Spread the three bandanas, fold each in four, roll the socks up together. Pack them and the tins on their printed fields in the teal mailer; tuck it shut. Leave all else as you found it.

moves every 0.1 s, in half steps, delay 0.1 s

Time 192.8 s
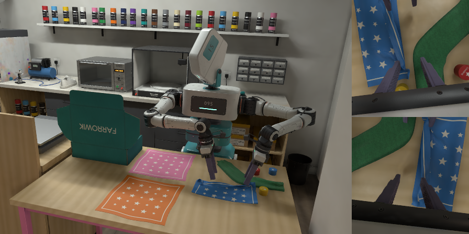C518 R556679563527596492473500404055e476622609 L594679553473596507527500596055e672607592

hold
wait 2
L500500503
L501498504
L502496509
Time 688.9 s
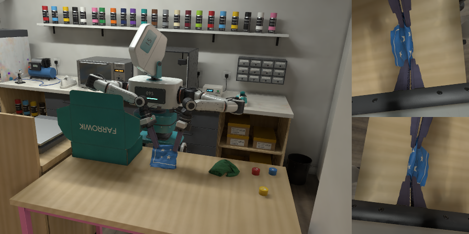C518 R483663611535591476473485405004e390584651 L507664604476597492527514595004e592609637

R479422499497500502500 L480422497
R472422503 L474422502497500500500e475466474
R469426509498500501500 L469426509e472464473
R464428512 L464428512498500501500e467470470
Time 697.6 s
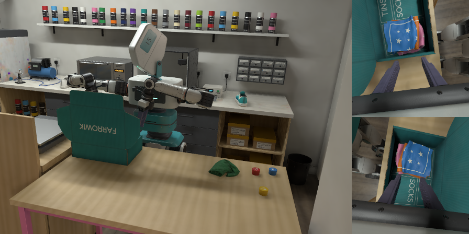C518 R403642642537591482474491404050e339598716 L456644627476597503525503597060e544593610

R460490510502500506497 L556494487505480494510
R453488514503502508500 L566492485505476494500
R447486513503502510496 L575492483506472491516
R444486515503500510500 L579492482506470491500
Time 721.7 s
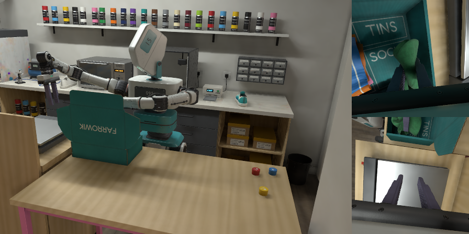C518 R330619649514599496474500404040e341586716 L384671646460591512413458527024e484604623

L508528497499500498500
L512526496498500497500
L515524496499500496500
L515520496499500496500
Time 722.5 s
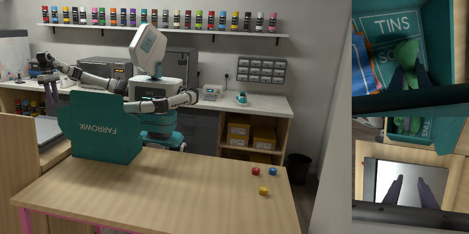C518 R330619649514599496474500404040e341586716 L389681645466593510411464528024e485608622

L509506498500498497500
hold
hold
L500500500
hold
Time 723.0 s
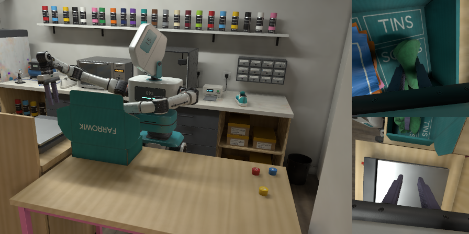C518 R330619649514599496474500404040e341586716 L390683645467594510410466528024e485608622

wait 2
L501500502500502500510
L502498503500502500523
L502496503
L502494503500500500536
L502492503
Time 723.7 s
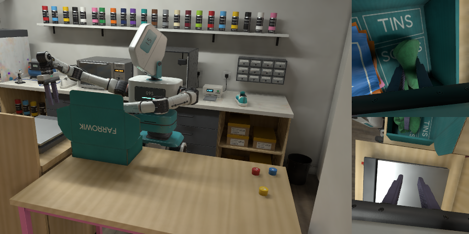C518 R330619649514599496474500404040e341586716 L391682645467594510411466529034e485608622

L503492500500500500512
L502494499
L502494499
L502492499
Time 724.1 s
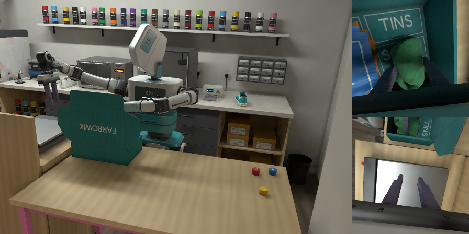C518 R330619649514599496474500404040e341586716 L391681645467594510411466529068e486607622

L502492499
L503490500
L504486499500500500503
L508478497
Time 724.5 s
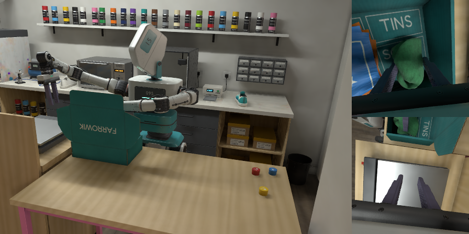C518 R330619649514599496474500404040e341586716 L392679645467594510411466529068e486606621

L510472497
L513466497
L515462496
L518458494499500498500
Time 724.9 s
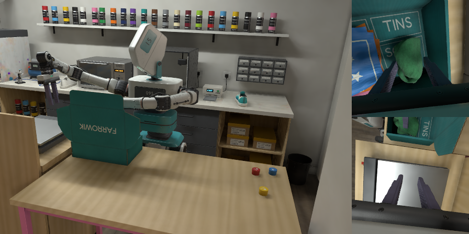C518 R330619649514599496474500404040e341586716 L394673645467594510411466529071e489602620

L524458495
L532456493500500497500
L544456489499500496500
L551452484498500494500
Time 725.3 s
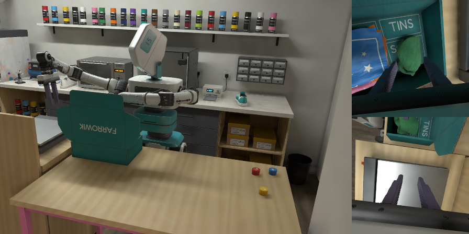C518 R330619649514599496474500404040e341586716 L399663643468594510410467529071e493597618

L558454483500500493500
L565456483500500493500
L565464483497500492500
L540480490
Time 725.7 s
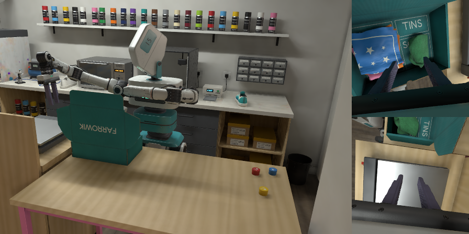C518 R330619649514599496474500404040e341586716 L412653640472596508409471529071e503590615

L512494496500500497500
hold
hold
hold
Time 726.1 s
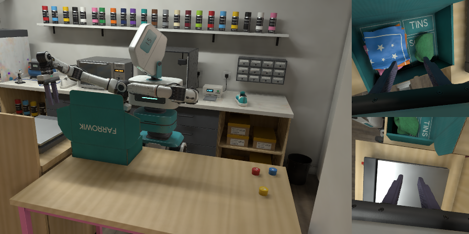C518 R330619649514599496474500404040e341586716 L417650638474596508408473529071e507588614

hold
L540494490499496496497
L581486481498494491500
L599486477499494488500
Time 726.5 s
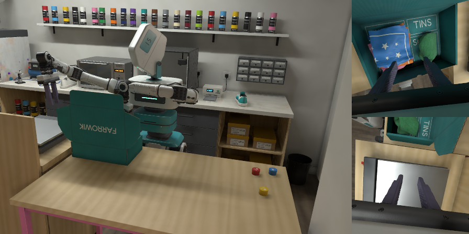C518 R330619649514599496474500404040e341586716 L423649637476597507407475527071e510588613

L602492475497494487500
L603494474498494484500
L608492473498494484500
L608492473496494485500
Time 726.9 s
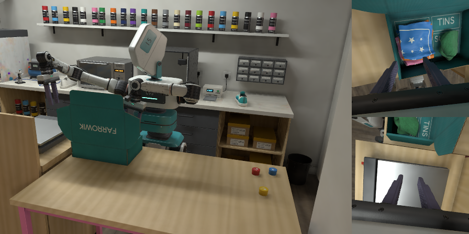C518 R330619649514599496474500404040e341586716 L445647631485599504404485524068e526585611

L606494474496494485497
L605496475496494485500e577492512
L605498475497494487500e579494518
L605500475494492489500
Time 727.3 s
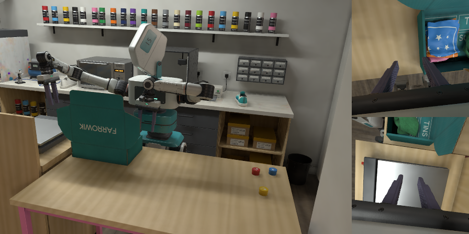C518 R330619649514599496474500404040e341586716 L469646625495600501402495519065e544584613

L603502477491488489500
L604506478488486491500
L607508479487484493500
L605510480486484495497
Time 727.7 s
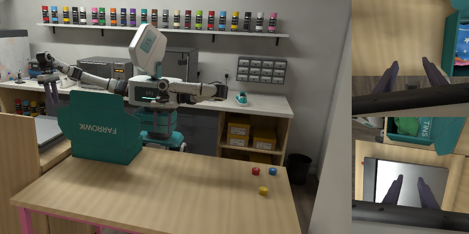C518 R330619649514599496474500404040e341586716 L492647620501600493401501510065e564585618

L603512479486484495500
L603512479485482494500
L603512479485482494500
L602512482486484495500
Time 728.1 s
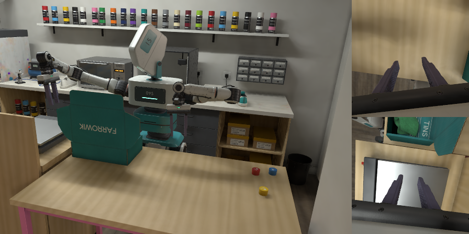C518 R330619649514599496474500404040e341586716 L515650616505598483400505497062e584592630

L604510481486484495500
L605510480484482495500
L605512480484482495500
L604512481486484495497
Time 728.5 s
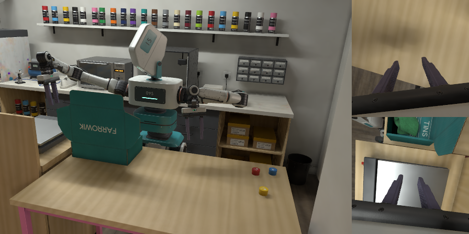C518 R330619649514599496474500404040e341586716 L538652612510596473402506483062e600602649

L601512481486484495497
L594514478486486495497e521546590
L590516479486488495500
L586516477488488497500
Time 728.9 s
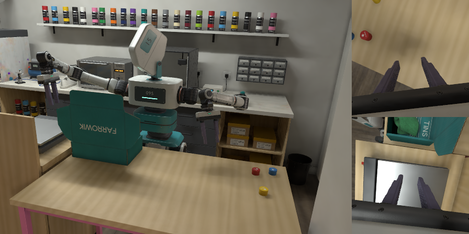C518 R330619649514599496474500404040e341586716 L560655607516592465404506472059e607613671

L584518478488488497500
L585518476488488497500e499528564
L586518477488490497500e494526558
L586518477489490499500e494520555
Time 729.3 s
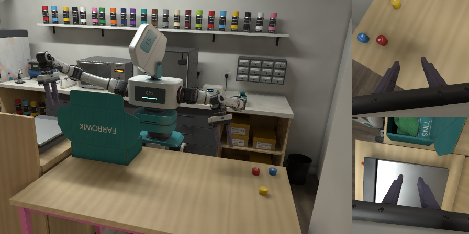C518 R330619649514599496474500404040e341586716 L579660602521589458407504463059e608620687

L583520480489490499500e492514546
L580518479488490497500e491514534
L579516478488490497500e492510526
L573516480490490497500e495508519
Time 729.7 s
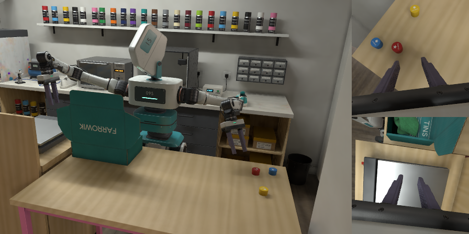C518 R330619649514599496474500404040e341586716 L597664597525584453410502456059e606623697

L562514483492492499500e495508514
L546510488492494499500
L532506493494496499500
L516502495
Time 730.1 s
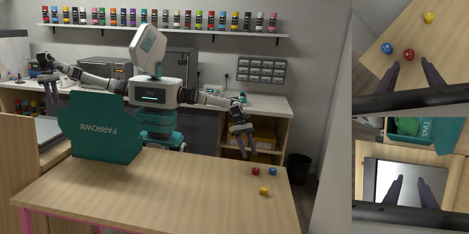C518 R330619649514599496474500404040e341586716 L609667594528581449413500451059e605625700

L505500496499498498500
L500500500
L498500501500500500500
hold
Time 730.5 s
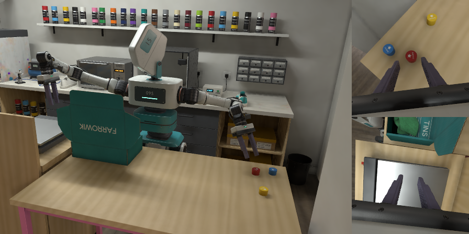C518 R330619649514599496474500404040e341586716 L611667594530581449413500450059e605625701

L500502500
L502508496
L504514492
L505524486
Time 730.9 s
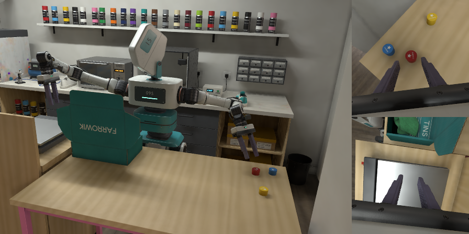C518 R330619649514599496474500404040e341586716 L611668593529581449413500450059e605625701

L507532482
L508536481e503500488
L509538478e502504483
L509534478500502500500
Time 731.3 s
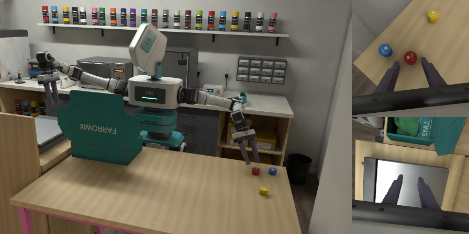C518 R330619649514599496474500404040e341586716 L613675589529581449413500450059e606624698

L509530483500502500497
L507526487
L506522488
L504516489
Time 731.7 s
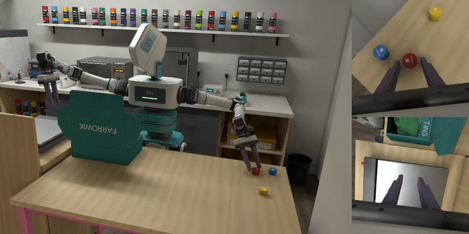C518 R330619649514599496474500404040e341586716 L614682585529581449413500451056e607624694

L504510492
L502504496
hold
hold
L500500500500500500490
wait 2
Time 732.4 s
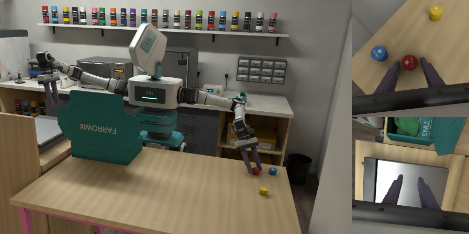C518 R330619649514599496474500404040e341586716 L615684584529581449413500451056e607623693

hold
hold
hold
L500500500500500500491
hold
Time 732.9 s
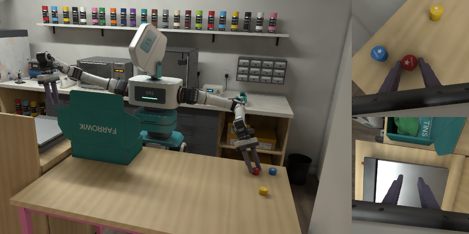C518 R330619649514599496474500404040e341586716 L615684584529581449413500451046e607623693

hold
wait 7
L500492500
L500484500
L498474501
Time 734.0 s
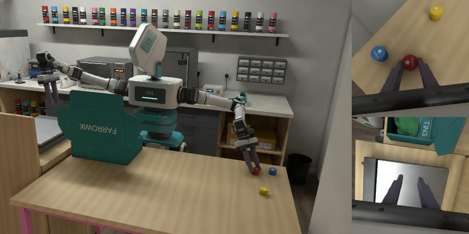C518 R330619649514599496474500404040e341586716 L615683584529581449413500451041e607623693

L497468500e500504503
L490462497498502501500e499506498
L475458494498506501500
L457460490500510500500
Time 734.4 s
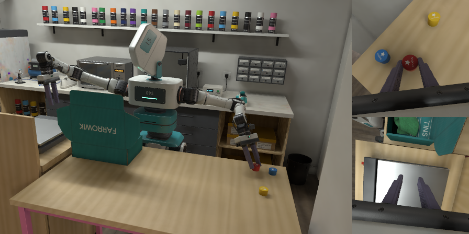C518 R330619649514599496474500404040e341586716 L614676584528581448412500452041e607624693

L441464485500514500500
L426466479500518500500
L412468477500522500500e502492463
L406470476500522500500e502488456
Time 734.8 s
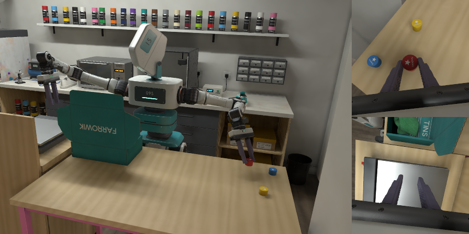C518 R330619649514599496474500404040e341586716 L602668581523581445408499461041e608622689

L405470475500522500500e502484453
L406470476501524502500e501482452
L409470479501524502500e499480453
L408474482500524500500e499480456
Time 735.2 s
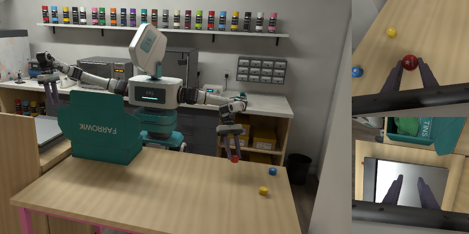C518 R330619649514599496474500404040e341586716 L581661575513581443403500477041e608618679

L406474486498526501500
L408478495498528501500
L410484504500528500500
L410488511500530500500
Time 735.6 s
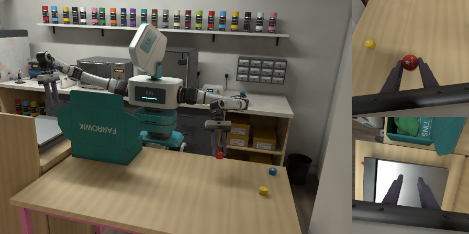C518 R330619649514599496474500404040e341586716 L560655573502581441400500497041e607614669

L410488514500532500500
L409488516501532502500
L409490519501532502500
L409490519498532501500
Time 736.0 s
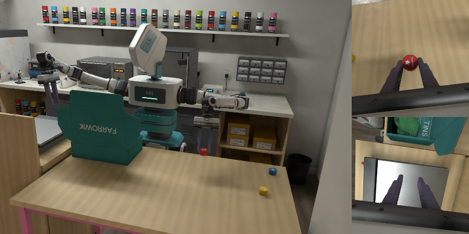C518 R330619649514599496474500404040e341586716 L540653575488581443402500520041e605610662

L411490518498532501500
L412490520500532500500
L411490522500532500500
L411490528500530500500e478470459
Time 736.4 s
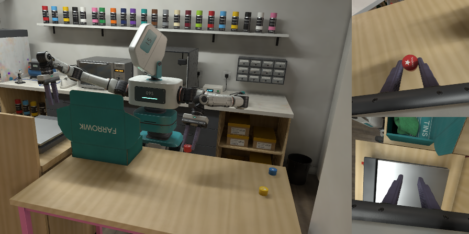C518 R330619649514599496474500404040e341586716 L520651580474581447410500543041e602606653

L410490534501530502500e476468458
L409490539501532502500e474470459
L406494549500534500500
L406492555498532501500
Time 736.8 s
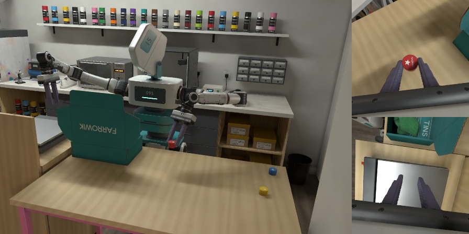C518 R330619649514599496474500404040e341586716 L500649587463581455423500563041e596599643

L404492556501530502500
L406494555501530502500e450466450
L408496550500528500500
L405498547500522500500
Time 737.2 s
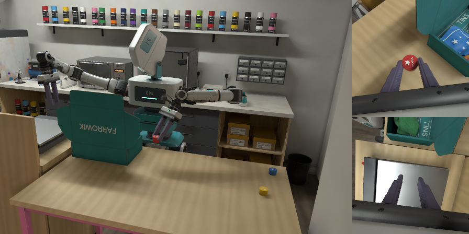C518 R330619649514599496474500404040e341586716 L479647599453581464440500580041e586592632

L404502543501516502500
L404502536500512503500e411472452
L406504532500510503500e403474459
L403504531498508501500e398478462
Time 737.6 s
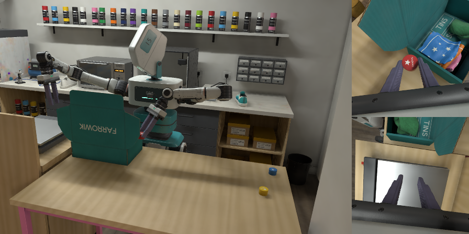C518 R330619649514599496474500404040e341586716 L458647609449581471451500587041e567585620

L402506530500506500500e394484467
L401506528501506502500e392490477
L401506528500506503500e398492485
L405506527498506501500
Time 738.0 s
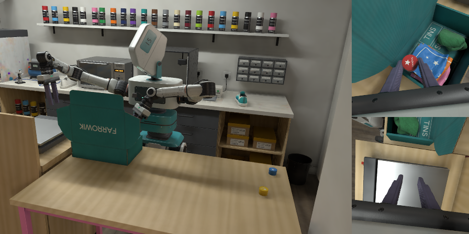C518 R330619649514599496474500404040e341586716 L436649615448581474455500590041e543581613

L408506525498506501500
L412510520
L415514514501504502500
L419516509501504502500
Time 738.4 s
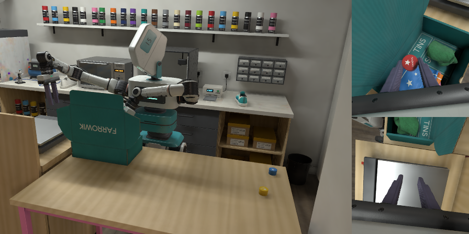C518 R330619649514599496474500404040e341586716 L416651621447581476459500591041e521582613

L424520506e430514513
L425520504498502501500
L425520504
L425522504498502501500
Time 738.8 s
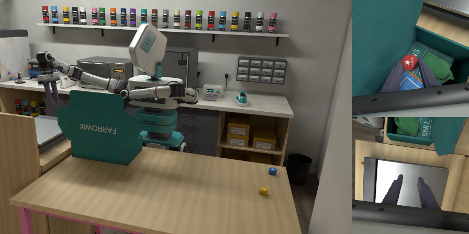C518 R330619649514599496474500404040e341586716 L398655623446581477461500592041e505586616

L428524502498502501500
L437526500
L449528499498502501500
L464532495
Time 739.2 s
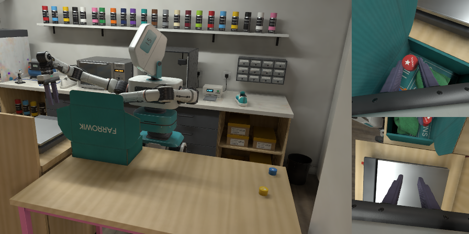C518 R330619649514599496474500404040e341586716 L382660624446581478462500593041e491592621

L475536494
L484534495501500502500
L492532496
L496524498
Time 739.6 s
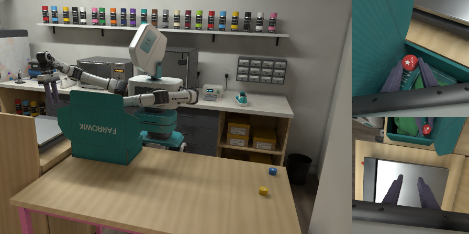C518 R330619649514599496474500404040e341586716 L376668624445581478463500593041e485598623

L496516498
L499508498
hold
hold
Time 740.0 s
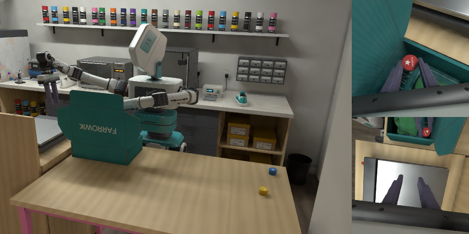C518 R330619649514599496474500404040e341586716 L375672623445581478463500593041e484600624

hold
L500506500
L500514500
L498522501
L500526503499502498500
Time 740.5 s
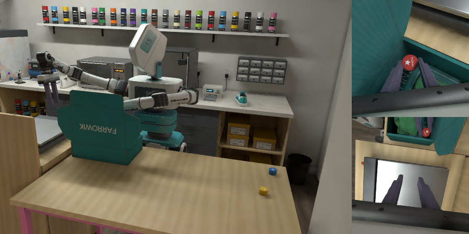C518 R330619649514599496474500404040e341586716 L375673623445581478463500593041e484601624

L500528503e497528500
L501526502e500532497
L500522500
L500518500
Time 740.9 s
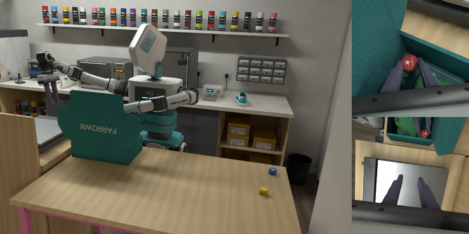C518 R330619649514599496474500404040e341586716 L375679624445581478464500593041e483606624

L500514500
L500508500
hold
hold
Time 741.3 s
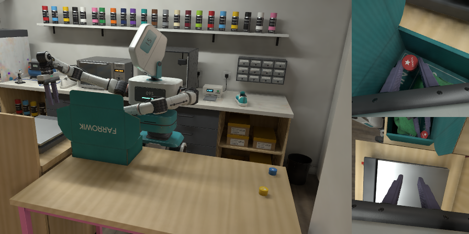C518 R330619649514599496474500404040e341586716 L375682624445581478464500593041e483608624

L501502502500500500510
L500502503500500500508
hold
hold
hold
